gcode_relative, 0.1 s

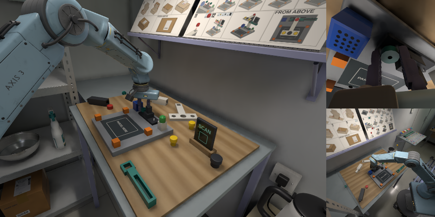R 660 -121 65, 0 0 -100, 9 -100 0, 27. Camera 43 -358 392, 87 19 -44, 24 -97 5

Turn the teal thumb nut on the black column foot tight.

G91 G1 X-3.7 Y-0.3 Z0.1 A0.0 B0.0 C12.4 S31.8
